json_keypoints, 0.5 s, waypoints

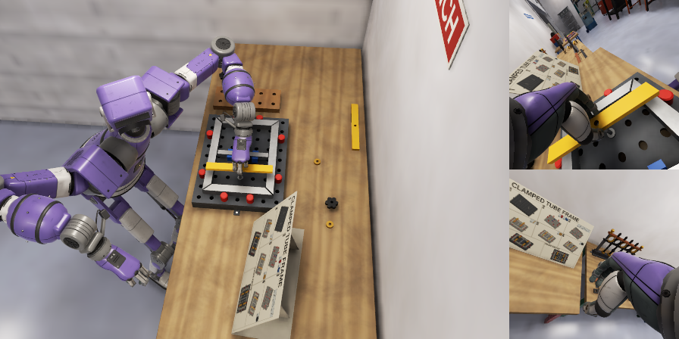R 350 -379 326, 0 0 -100, 100 0 0, 40, tips 15 19 124, 24 75 126, 7 75 126, -10 41 66. L 350 200 122, 0 0 -100, -38 92 0, 24, tips 16 -26 124, 23 -65 126, 6 -65 125, -10 -43 56. Base. Camera 900 -628 1529, -29 49 -82, 88 47 -2
{"right": {"points": [350.6, -379.4, 446.4, 319.9, -379.2, 326.5, 380.2, -379.3, 326.2], "thumb": [14.7, 19.4, 124.2], "index": [24.2, 74.7, 125.6], "middle": [6.6, 74.6, 125.5], "ring": [-9.8, 40.7, 65.5]}, "left": {"points": [349.3, 200.4, 242.0, 341.1, 220.4, 121.9, 358.0, 179.5, 122.1], "thumb": [15.8, -26.1, 124.2], "index": [23.2, -65.4, 125.5], "middle": [6.2, -65.3, 124.6], "ring": [-9.9, -43.2, 56.0]}, "base": [0.0, 0.0, 0.000]}

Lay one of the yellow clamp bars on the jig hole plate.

{"right": {"points": [349.6, -380.0, 446.2, 319.4, -379.3, 326.2, 380.2, -379.4, 326.3], "thumb": [14.6, 19.5, 124.2], "middle": [6.5, 74.8, 125.5], "ring": [-9.9, 41.0, 65.3]}, "left": {"points": [348.6, 200.0, 232.3, 342.8, 213.5, 112.3, 354.4, 186.1, 112.3], "thumb": [18.0, -51.4, 116.0], "index": [22.3, -51.4, 121.3], "middle": [5.7, -54.0, 119.4], "ring": [-9.9, -41.9, 56.2]}, "base": [0.1, 0.0, 0.000]}
